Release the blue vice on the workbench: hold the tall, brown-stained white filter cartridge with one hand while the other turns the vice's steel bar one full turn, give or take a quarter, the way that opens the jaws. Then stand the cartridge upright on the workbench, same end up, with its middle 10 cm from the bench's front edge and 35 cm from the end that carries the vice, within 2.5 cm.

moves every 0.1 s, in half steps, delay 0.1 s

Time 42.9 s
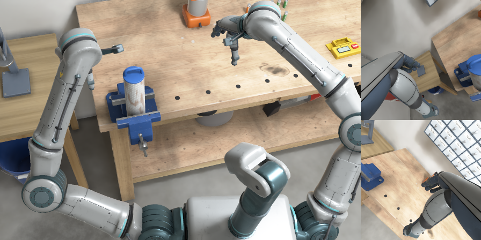C559 R544724443500600500455501589093t515490622i521603619m504605623r487605619l472601598e616700364 L449719415500600500544500410093t515510622i521397619m504395623r487394619l472398598e434732336

hold
R497508492500500502500 L500508500502500496500
R492520477502500504500 L502522502505500490500
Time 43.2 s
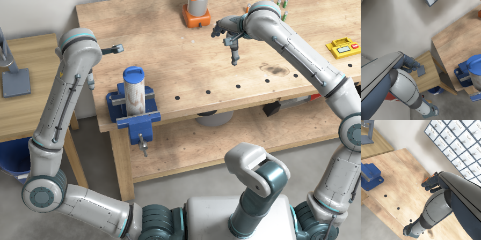C559 R544724443500600500455501589093t515490622i521603619m504605623r487605619l472601598e616700364 L449719415500600500544500410093t515510622i521397619m504395623r487394619l472398598e434732336

R487534463502502506500 L502536504507500486500
R481544454501502508500 L504546504507502482500
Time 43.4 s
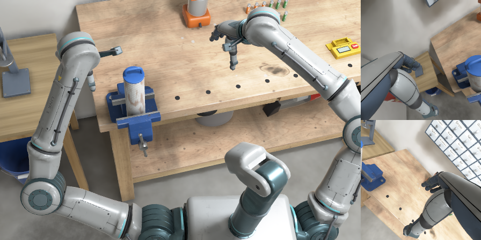C559 R543727440498600500455499590093t515490622i521603619m504605623r487605619l472601598e618700362 L450722416505600502544500410093t515510622i521397619m504395623r487394619l472398598e433734335

R478554448503504510500e532496474 L506554504510502477500
R474564440503504512500e541506485 L506558506512500473500
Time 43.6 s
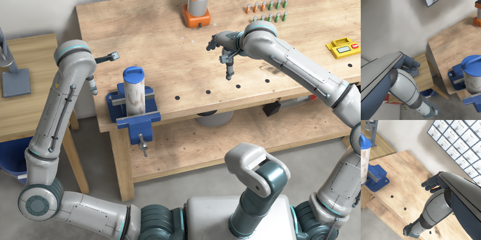C559 R540732434495600501457497590093t515490622i521603619m504605623r487605619l472601598e621699359 L450728416512599505543500410093t515510622i521397619m504395623r487394619l472398598e431739333

R471572436503504512500e544518501 L507560509514500471500
R471574436503504514500e540520507 L511558509514502471500
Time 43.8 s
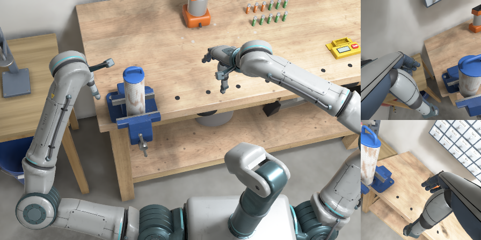C559 R537740427490599503458493591093t515490622i521603619m504605623r487605619l472602598e626699357 L451734417523597510543499410093t515510622i521397619m504395623r487394619l472398598e428745330

R471576438503504516500e529518508 L513556509512502471500
R470576442503504516500e518512507 L513550509512502471500
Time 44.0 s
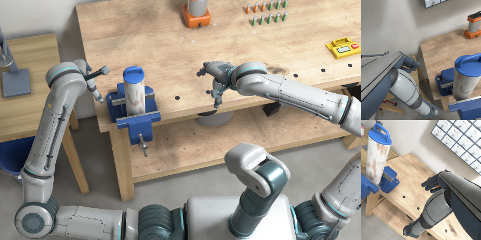C559 R534748420485599505461490591093t515490622i521603619m504605623r487605619l472602598e630702358 L453740418533593515542499409093t515510622i521397619m504395623r487394619l472398598e427752326

R468578443505504516500e507510513 L513546509514502471500
R466582443505504516500e493504512 L513542509514500471500
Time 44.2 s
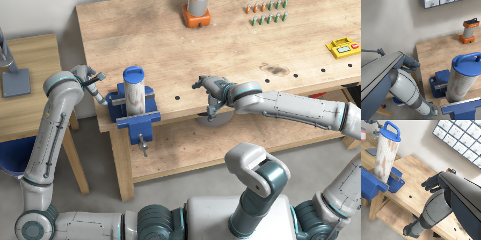C559 R530756414479598506463486592093t515490622i521603619m504605623r487605619l472602598e632703359 L455746420544588519541499409093t515510622i521397619m504395623r487394619l472398598e426757322

R464582445505506518500e483504519 L515540509514500471500
R462582449505506518500e466498524 L517536509514502471500
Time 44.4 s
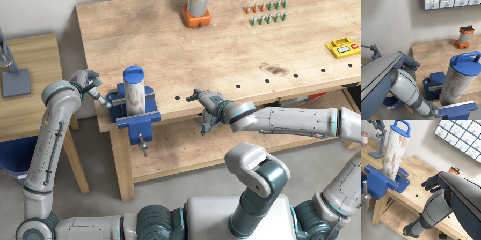C559 R525768406471595510466481592093t515490622i521603619m504605623r487605619l472602598e630704361 L458751421555580525541500409093t515510622i521397619m504395623r487394619l472398598e426765317

R459582455504506520500e448494526 L519532511512502471500
R459582459504506522500e433500537 L519528511512500471500
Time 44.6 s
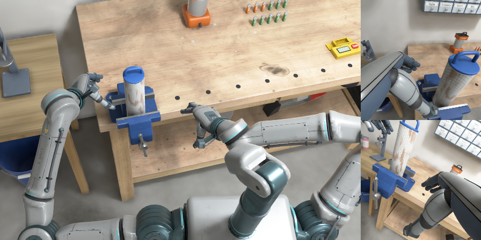C559 R522774402467594512469477592093t515490622i521603619m504605623r487605619l472602598e628703363 L460753422562574527540500409093t515510622i521397619m504395623r487394619l472398598e427767315

R455584461506508525500e420514554 L521524512514500471500
R448580466508508527500e412544578 L523518512514502471500
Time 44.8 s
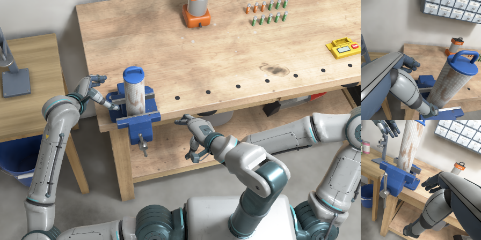C559 R517784398459590514473473593093t515490622i521603619m504605623r487605619l472602598e621703366 L462756423570565530540499409093t515510622i521397619m504395623r487394619l472398598e427771313

R448566470506506527500e434592605 L521516510512502475500
R457548479504506522500e471638618 L517510509509500481500
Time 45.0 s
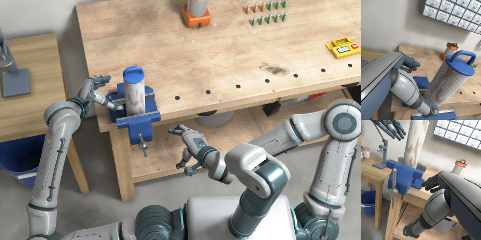C559 R511792394451586518478468592093t515490622i521603619m504605623r487605619l472602598e611707374 L465757424576556533539500408093t515510622i521397619m504395623r487394619l472398598e428774311

R467536488505506518500e490664604 L516506507507500484500
R471530492505506516500e491658573 L516502505505500486500
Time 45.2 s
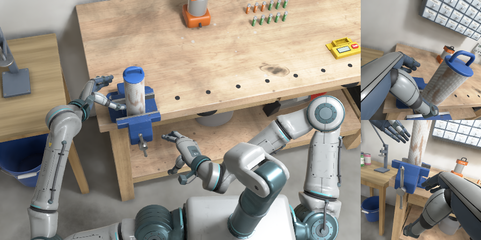C559 R506796392445581520483465592093t515490622i521603619m504605623r487605619l472602598e607722387 L467758426580550534539500408093t515510622i521397619m504395623r487394619l472398598e429776309

R472524494503506514500e487636543 L512502503505500488500
R480516497501504510500e491584519 L506502502505500492500
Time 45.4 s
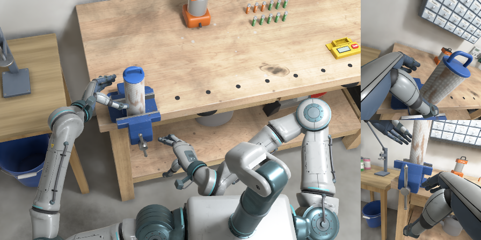C559 R503799391441578523487463592093t515490622i521603619m504605623r487605619l472602598e606739396 L469758426582545535539500408093t515510622i521397619m504395623r487394619l472398598e429777309

Re498534506
hold
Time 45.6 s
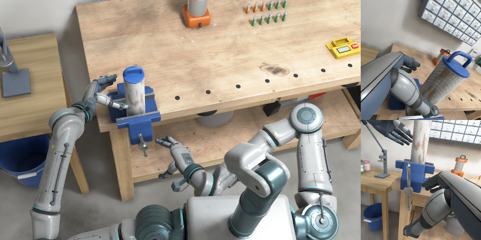C559 R501800391439576524489462592093t515490622i521603619m504605623r487605619l472602598e605749398 L469758427583542536539500408093t515510622i521397619m504395623r487394619l472398598e429778308

hold
hold
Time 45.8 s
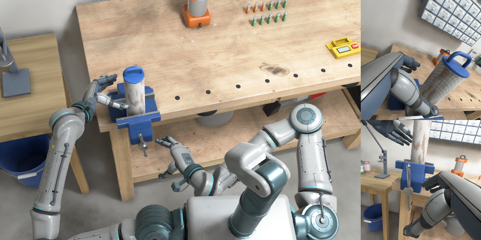C559 R501800391439575524489462592093t515490622i521603619m504605623r487605619l472602598e605750398 L469758426583542536539500408093t515510622i521397619m504395623r487394619l472398598e429778308

hold
L516500505t500495500i500504501m500505500r500505500l500503502
L535498513
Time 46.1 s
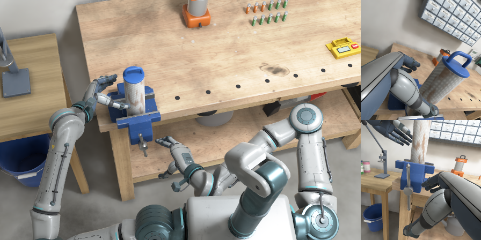C559 R501800391439575524489462592093t515490622i521603619m504605623r487605619l472602598e605750398 L469758426583542536539500408093t515510622i521397619m504395623r487394619l472398598e429778308

L547498520t500495500m500505500r500505500l500503502
L549498522t500495500m500505500r500504500l500503502
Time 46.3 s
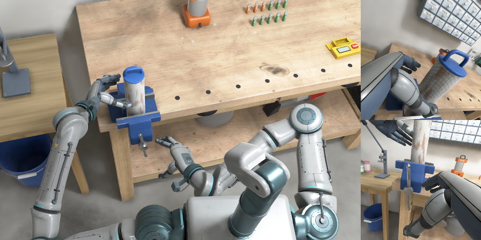C559 R501800391439576524489462592093t515490622i521603619m504605623r487605619l472602598e605750398 L473758428583542536539500408092t515506622i521400620m504399623r488398620l472401600e429776310

L539500517t500495500m500505500r500505500l500504502
L529500512t500495500i500503501m500505500r500504500
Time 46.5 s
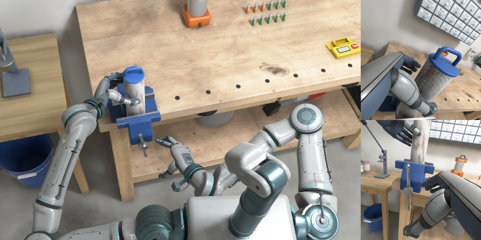C559 R501800391439576524489462592093t515490622i521603619m504605623r487605619l472602598e605750398 L479758431583543536539500408086t515503622i521401620m504402623r488402620l472403601e427772313

L519500507t500495500i500515503m500505500r500504500l500504502
L512500505t500495500i500519503m500505500r500504500l500504502
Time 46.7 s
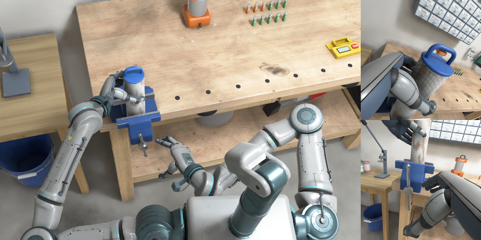C559 R501800391439576524489462592093t515490622i521603619m504605623r487605619l472602598e605750398 L482758432583542536539500408083t515501622i521401620m504404623r488404620l472405602e427771314

Lt500496500i500514502m500505500r500504500l500504502
Lt500497500m500505500r500504500l501504502
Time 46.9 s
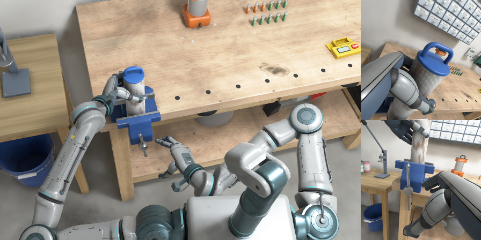C559 R501800391439576524489462592093t515490622i521603619m504605623r487605619l472602598e605750398 L483758432583542536539500408072t515498622i521413623m504408623r488406620l472407603e427770314

Lt500497500i500502500m500505500r500504500l501504501
Lt500497500m500505500r500504500l500504501
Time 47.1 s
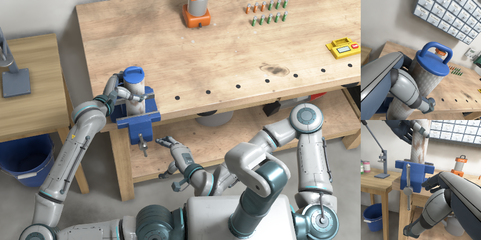C559 R501800391439576524489462592093t515490622i521603619m504605623r487605619l472602598e605750398 L483758432583542536539500408066t515495622i521419623m504411623r488409620l472410604e427770315

Lt500497500m500505500r500504500l500503501
Lt500496500i500501500m500505500r500504500l500499500
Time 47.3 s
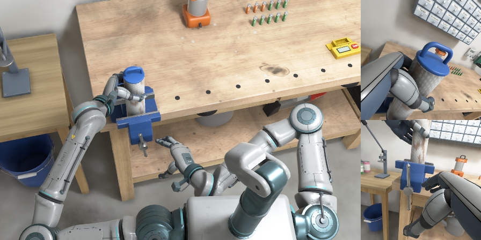C559 R501800391439576524489462592093t515490622i521603619m504605623r487605619l472602598e605750398 L483758432583542536539500408062t515493622i521420623m504414623r488411620l472413605e427770315

Lt500496500m500505500r500504500l500499500
Rt517510503i501507497m500503499r500501500 Lt500496500i500501500m500505500r500504500l500503501
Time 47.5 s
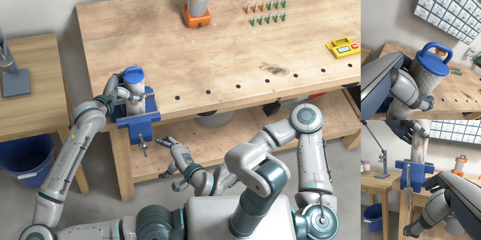C559 R501800391439576524489462592093t515490622i521603619m504605623r487605619l472602598e605750398 L483758432583542536539500408058t515491622i521420623m504417623r488414620l472413605e427770315

Rt545535498i502519490m500512497r499507497l499502499 Lt500496500m500505500r500505500
Rt558564481i504526483m500531486r498519490l496506496 Lt500501500i500496500m500505500r500505500l500504501
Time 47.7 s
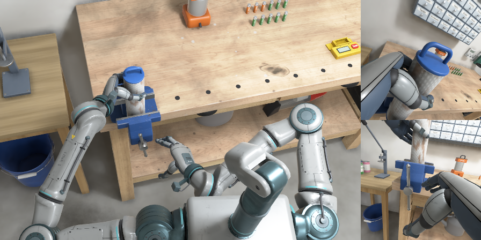C559 R501800391439576524489462592093t525495624i522608617m504607622r487606619l472602598e605750398 L483758432583542536539500408054t515489622i521421623m504421623r488417620l472414605e427770315

Rt539584461i504528478m500537479r496527482l492512490 Lm500505500r500505500l500505501
Rt501580454i503519483m501525484r496526479l491513488 Lm500505500r500505500
